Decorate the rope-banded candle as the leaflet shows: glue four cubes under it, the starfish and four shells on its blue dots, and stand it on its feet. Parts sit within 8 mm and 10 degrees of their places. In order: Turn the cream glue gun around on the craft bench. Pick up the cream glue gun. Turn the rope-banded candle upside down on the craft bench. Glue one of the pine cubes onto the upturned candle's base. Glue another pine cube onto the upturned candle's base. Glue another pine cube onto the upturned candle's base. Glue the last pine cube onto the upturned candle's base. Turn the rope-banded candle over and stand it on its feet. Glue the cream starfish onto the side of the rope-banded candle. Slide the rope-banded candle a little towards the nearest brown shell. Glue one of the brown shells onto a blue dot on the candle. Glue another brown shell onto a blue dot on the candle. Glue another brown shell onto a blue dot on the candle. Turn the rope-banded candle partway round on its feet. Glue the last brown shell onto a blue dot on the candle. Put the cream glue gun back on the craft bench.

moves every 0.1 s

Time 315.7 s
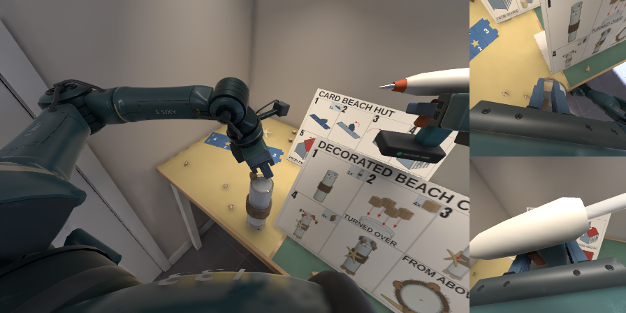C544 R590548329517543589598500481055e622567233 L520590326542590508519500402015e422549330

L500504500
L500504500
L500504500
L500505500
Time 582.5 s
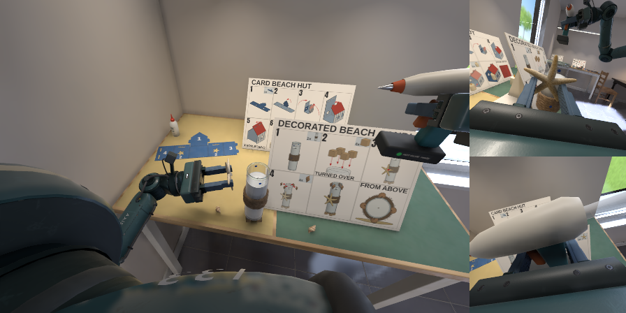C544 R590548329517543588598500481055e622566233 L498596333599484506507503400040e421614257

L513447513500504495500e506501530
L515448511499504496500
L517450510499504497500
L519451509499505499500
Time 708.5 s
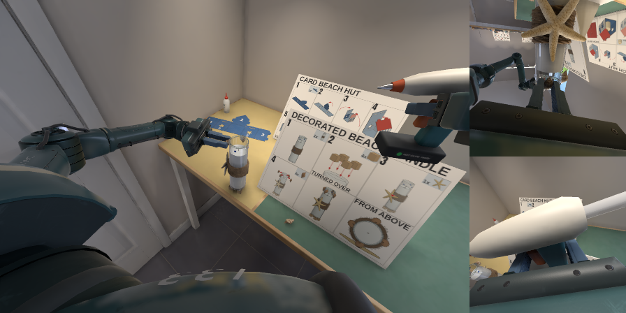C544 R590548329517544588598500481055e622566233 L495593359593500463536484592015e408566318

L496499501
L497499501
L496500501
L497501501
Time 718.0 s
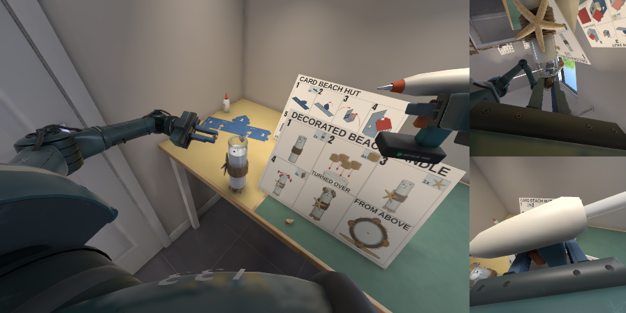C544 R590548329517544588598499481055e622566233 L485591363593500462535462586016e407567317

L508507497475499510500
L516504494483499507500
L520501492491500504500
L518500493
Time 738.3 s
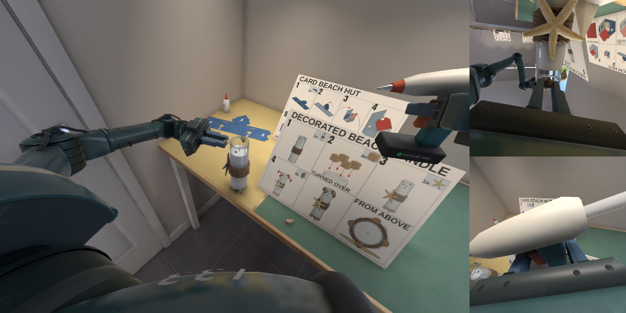C544 R590548329517544588598499481055e622566233 L493593360593500463537484592015e408567318

L481499507505500498500
L480497507513500494500
L487495504522501491500
L497491500527501489500e497496499
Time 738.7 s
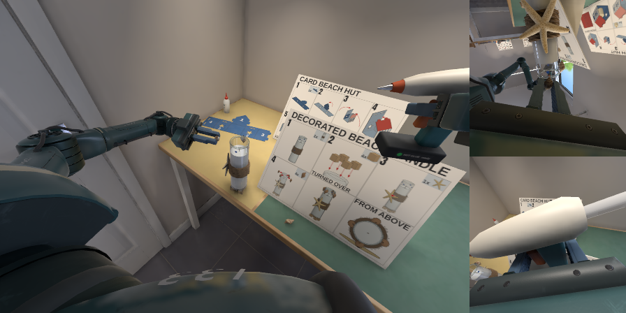C544 R590548329517544588598499481055e622566233 L486591363593500462534460585015e408567318

L506487496528500489500
L515483492529500488500
L520481489529501488500
L525480487528501489500
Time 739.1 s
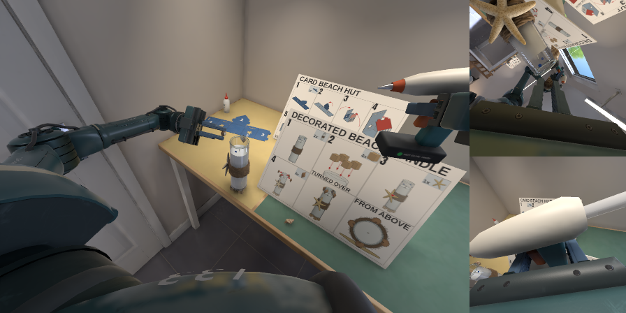C544 R590548329517544588598499481055e622566233 L493584359592500461525424560015e406566317

L529478486528500489500
L531476485529500488500
L532475484529501488500
L533474484529501488500
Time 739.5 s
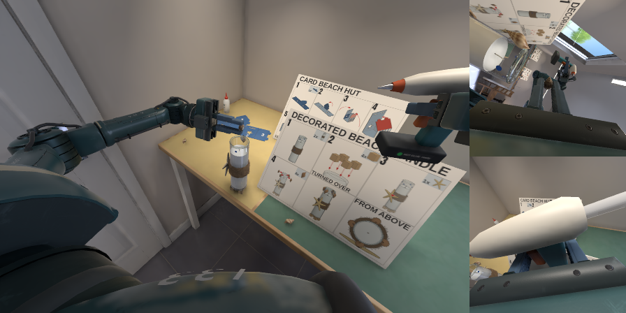C544 R590548329517544588598499481055e622566233 L506573352592500461510403522015e406566317

L533474484529500488500
L533474484528500488500
L532474484528501488500
L530473485528501489500
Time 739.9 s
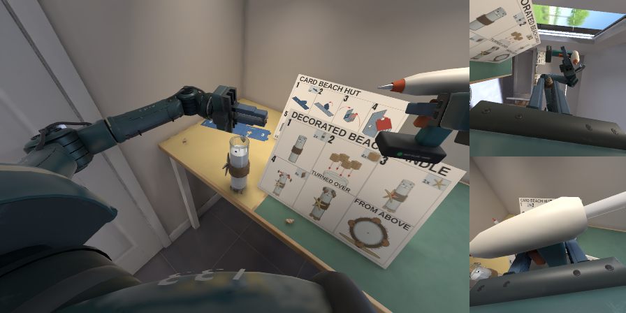C544 R590548329517544588598499481055e622566233 L520563346592501460492402481015e411567320

L529473486529500489500
L528475486529500488500
L527475486528500488500
L526476487528501488500e518496510
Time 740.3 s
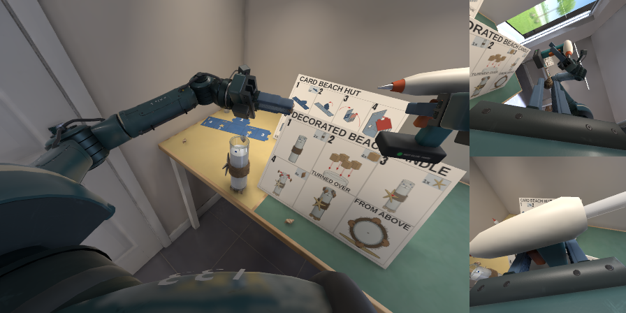C544 R590548329517544588598499481055e622566233 L532552340592502460477421443015e417568323

L525477488529501488500e518497509
L525479487529500489500
L525481488528500489500
L524483488528501488500
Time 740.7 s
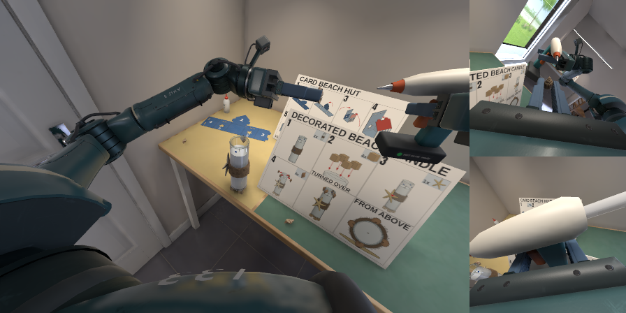C544 R590548329517544588598499481055e622566233 L542543335592503461466457417015e426567327

L524487488528501488500
L525491488527500489500
L525494489525500490500
L524497490517500493500
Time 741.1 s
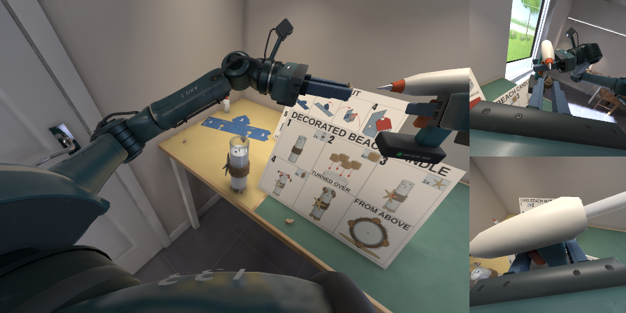C544 R590548329517544588598499481055e622566233 L553540330592503461461497408015e435568329

L521500492507500497500
L512501495
L504500498500500500500
hold
hold
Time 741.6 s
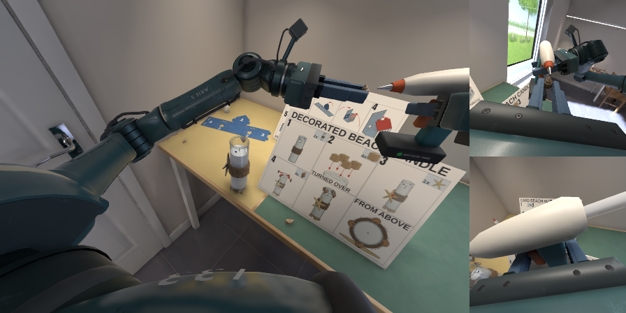C544 R590548329517544588598499481055e622566233 L557540328592503461461500408015e440568330

R500499500500500501506 L500495499
L500490499
R500499500500500500500 L502488498
L503490498
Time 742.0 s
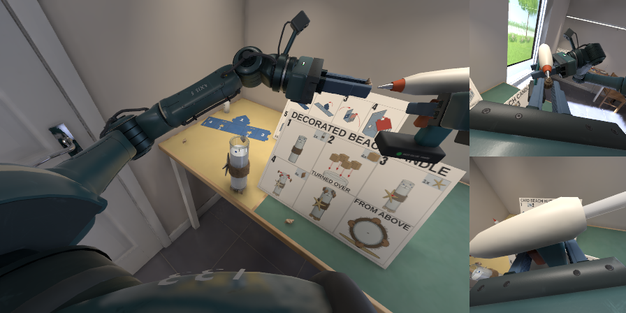C544 R590548329517544588598500481054e622566233 L558536328592503461461500408015e441566331

hold
hold
hold
R499499499500500500490
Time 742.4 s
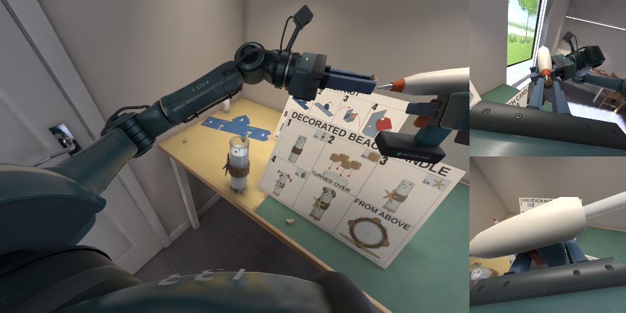C544 R590548329517544588598500481054e622566233 L558535327592503461461500408015e442565331

hold
hold
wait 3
R500499500500500500508
hold
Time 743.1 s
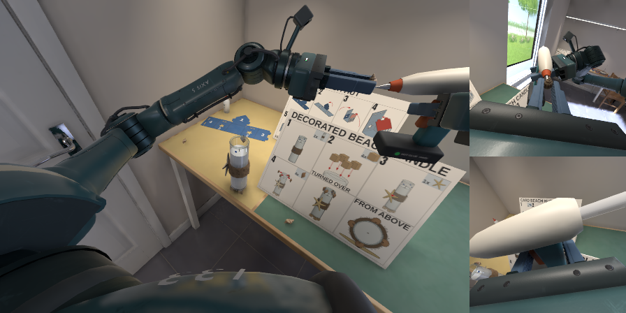C544 R590548329517544588598500481050e622566233 L558535327592503461461500408015e441565331

R500499500500500500508
hold
R500500499500500500508
hold
R500499500500500500508
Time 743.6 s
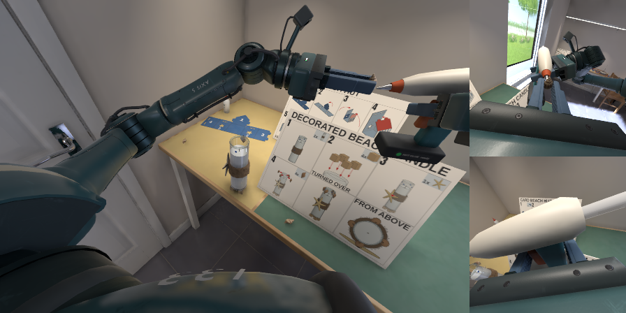C544 R590548329517544588598499481052e622566233 L558535327592503461461500408015e441565331

hold
R499499500500500501508
hold
R500499499500500500508
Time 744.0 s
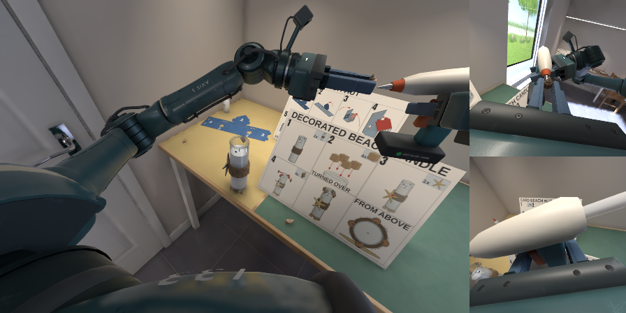C544 R590548329517544588598500481054e622566234 L558535327592503461461500408015e441565331

L498499500
L490499504499500501500
R500499500500500500508 L481499508495500502500
R499499500 L475501510486500505500
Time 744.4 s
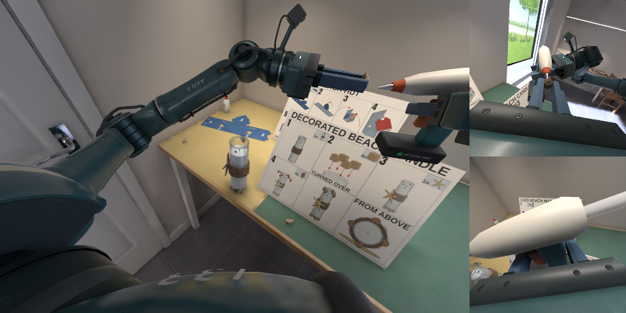C544 R590548329517544588598500481055e622566233 L554535329592503461461496408015e438565331

L474505511478500509500
L474509511474500511500
L475513512472499512500
L475517512471499512500
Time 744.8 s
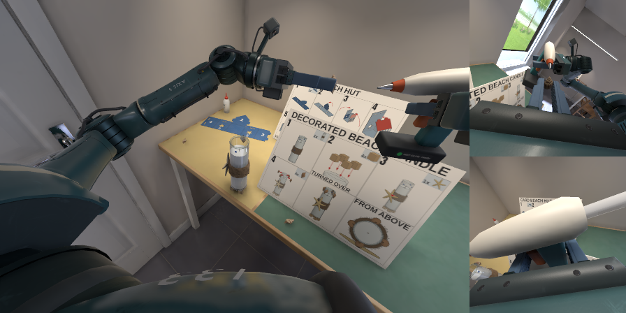C544 R590548329517544588598500481055e622566234 L543539334592503461465459416015e429565329

L475519512471500511500
L475522512472500511500
L474524513472499512500e477498491
L473526513472499512500e478497491
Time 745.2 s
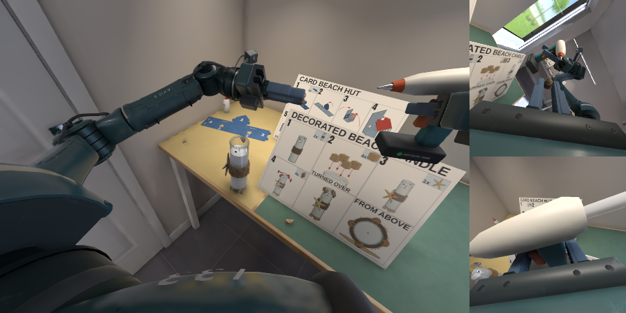C544 R590548329517544588598500481055e622566234 L533548339592502460476423441015e419565325

L472526514472500511500
L472528514472500511500
L471528515472499512500
L469528515472499512500
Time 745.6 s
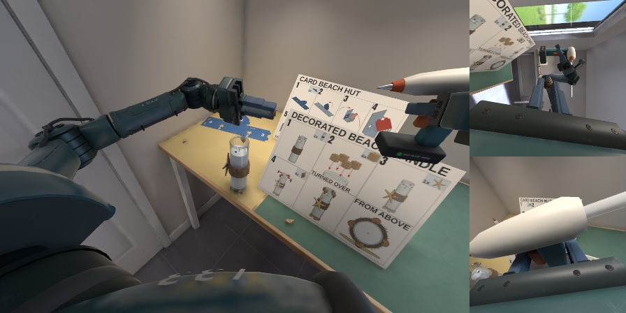C544 R590548329517544588598500481055e622566233 L521559345592501460492403478015e411566321

L468528515472500512500
L467528516471500512500
L467528516471499512500
L466527516472499511500
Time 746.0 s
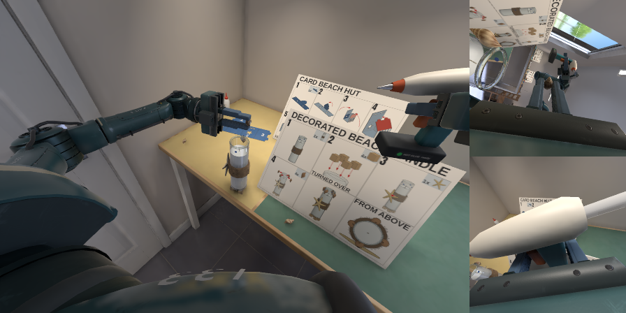C544 R590548329517544588598500481055e622566233 L507571352592501461509402520015e407565318

L466526516472500511500
L468526516472500512500
L470525515472499512500
L473523513472499512500
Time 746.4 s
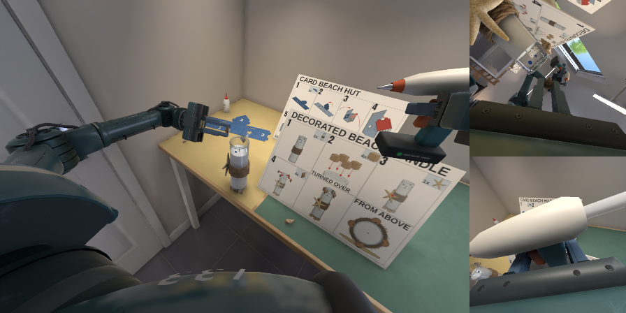C544 R590548329517544588598500481055e622566233 L493582359592500461524422557015e406565317

L477521511472500511500
L484518508471500511500
L491515505472499512500
L500511501473499512500
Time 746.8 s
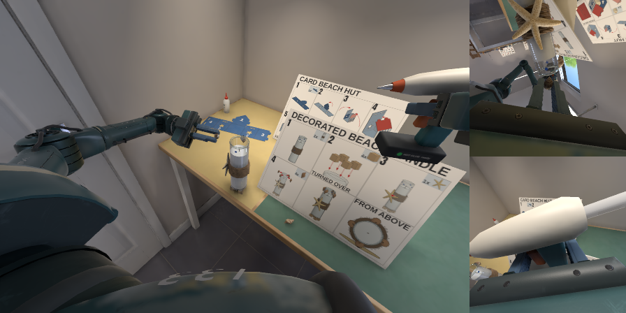C544 R590548329517544588598500481055e622566233 L486590363593500462534457584015e407567318

L509507498475500510500
L517504494483500507500
L521501492492500504500e501497502
L517500493
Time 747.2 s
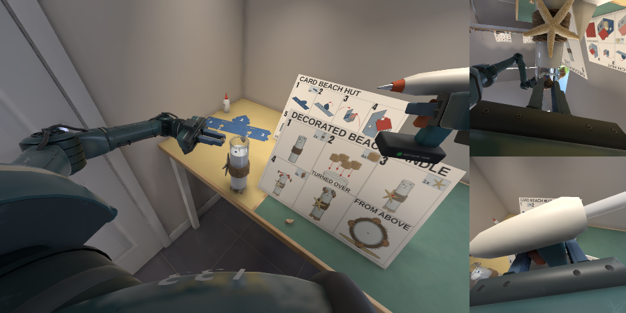C544 R590548329517544588598500481055e622566234 L492592361593500462537484591015e409566318

L510499495499499500500
L507500497
L505500498500500500500
L504499498
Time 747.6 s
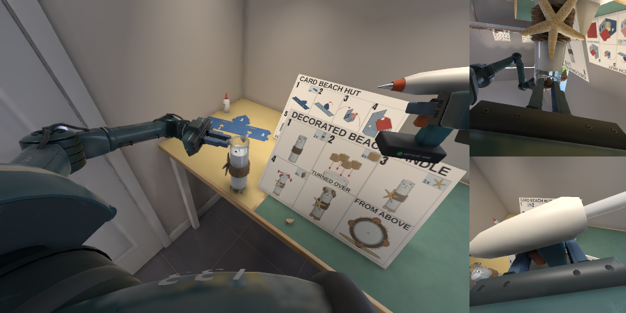C544 R590548329517544588598500481055e622566234 L496592359593500463537485592015e409566319

L503499498
L503499499
L503499499
L503499499
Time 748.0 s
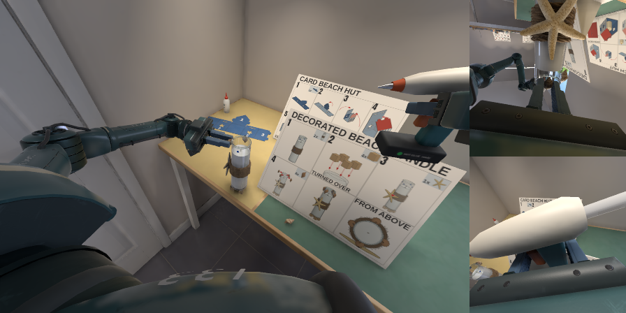C544 R590548329517544588598500481055e622566234 L497592359593500463537484592015e409566319

L502499499
L501500499
L501500499
hold
hold
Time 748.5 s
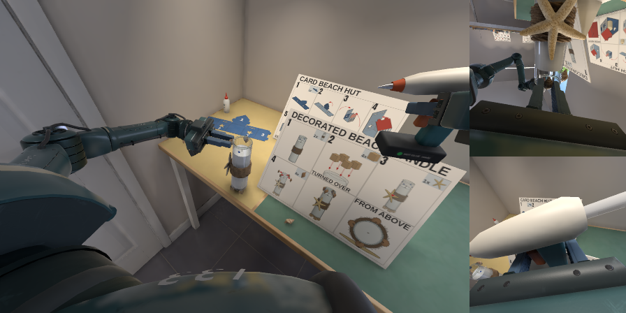C544 R590548329517544588598500481055e622566234 L498591358593500463537484592015e409566319

hold
hold
hold
hold
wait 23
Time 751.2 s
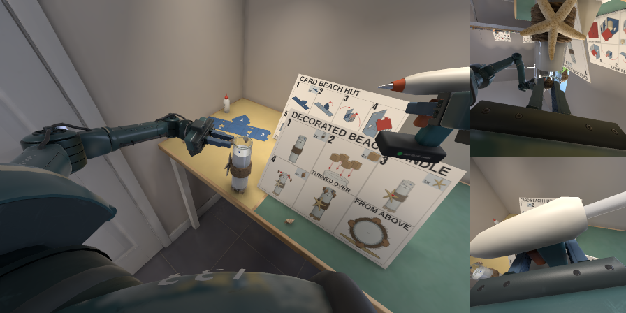C544 R590548329517544588598500481055e622566234 L498591358593500463537484592015e409566319

hold
hold
hold
hold
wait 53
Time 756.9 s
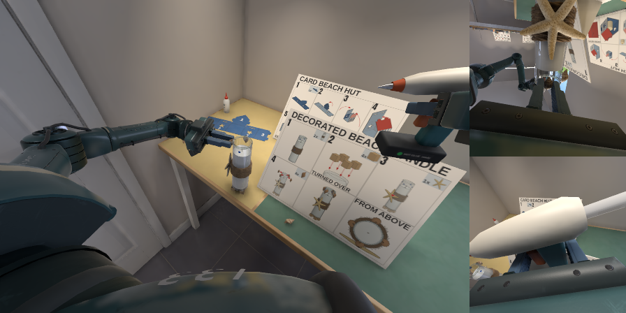C544 R590548329517544588598500481055e622566234 L498591358593500462537484592015e409566319

hold
hold
hold
hold
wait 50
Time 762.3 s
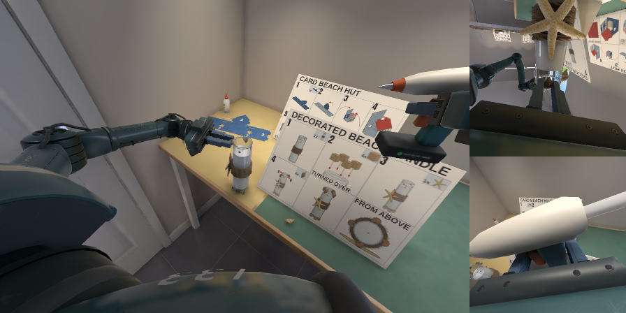C544 R590548329517544588598500481055e622566234 L498591358593500462537484592015e409566319

hold
hold
hold
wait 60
L499499500
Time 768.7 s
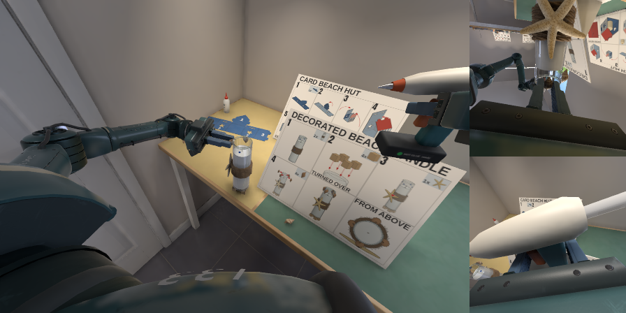C544 R590548329517544588598500481055e622566234 L498591358593500462537484592015e409566319

L498499501
L497500501
L496500501
L496500501
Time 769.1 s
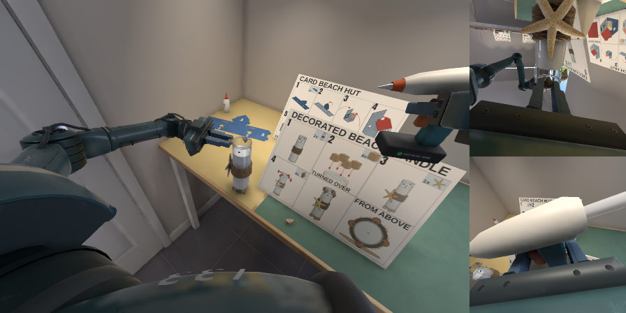C544 R590548329517544588598500481055e622566234 L497591359593500462537484592015e409566319

L496500501
L498500501
hold
hold
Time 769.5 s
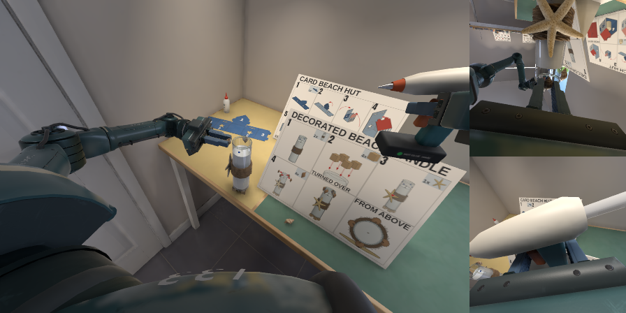C544 R590548329517544588598500481055e622566234 L496591359593500463537484592015e409566319

hold
R487502505499502501500 L490500504
R472505512498503502500 L479498507
R459507518496503503500 L474487504
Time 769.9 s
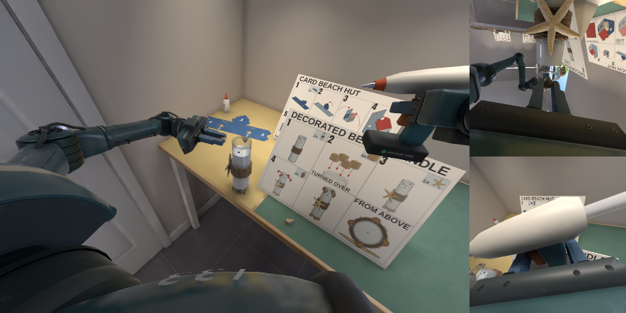C544 R582549332519547587598501478055e619566240 L490591361593500463537484592015e408566318

R453508520495502503500 L477473497
R450507520494501503500 L483460489
R449506520494499503500e465497543 L488454484500500499500
R449503521495497503500 L490452482
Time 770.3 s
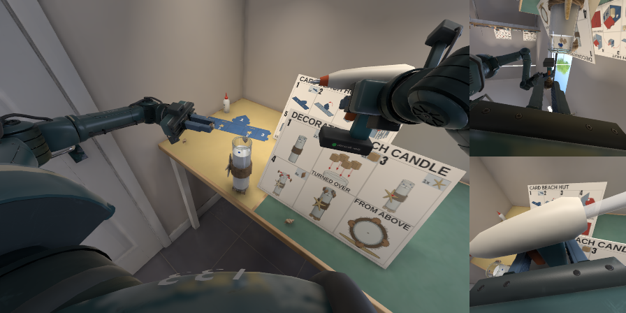C544 R561553341517555582597503478055e606565259 L484574356593500463537484592015e398558313

R448502521496496503500 L489454483
R448500521497495502500 L489462487
R448498522498495501500 L491473491
R449497524499495501500 L495486496
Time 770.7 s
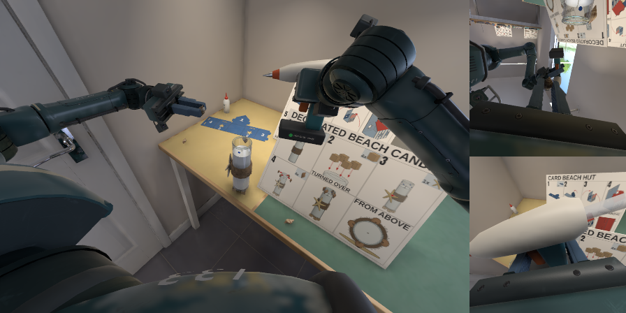C544 R539553350511558580599504484055e591561272 L480560351593500463537484592015e391551307

R450497525501495500500 L498495499
R451500526504494499500e463496517
R454505525507495497500
R464517521510497496500
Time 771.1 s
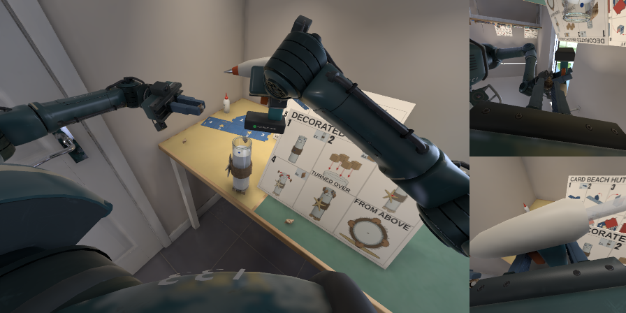C544 R519554361507553585600501491055e576558280 L479559351593500463537484592015e391551307

R477526515512498495500
R489529507508499497500
R497524502
R500514500
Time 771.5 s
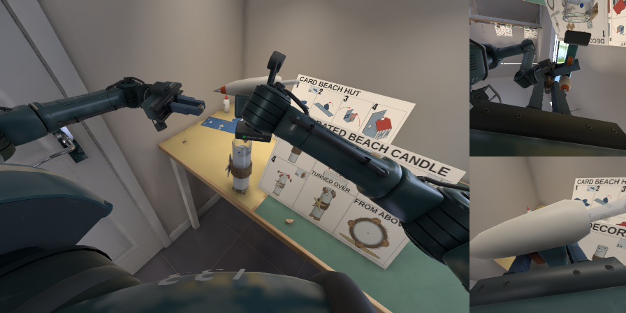C544 R514565364508544589600498492055e573564279 L479560351593500463537484592015e391551307

R501505499
R501500499
hold
R500499500500500500506 L501499501
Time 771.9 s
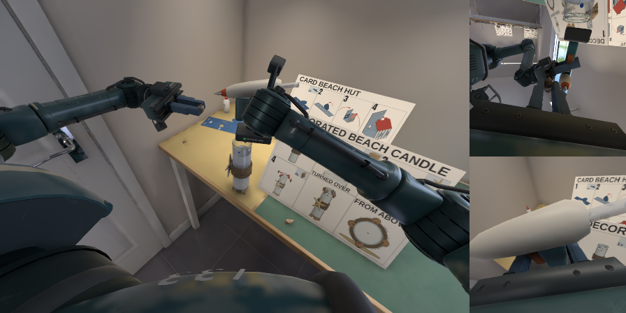C544 R515566364508544589600498492054e573565279 L479560351593500463537484592015e391551307

R497501499 L502495508499500500500
R495502498 L504490515498500500500
R494504498 L508488517497500501500
R495503499 L510489514497500501500
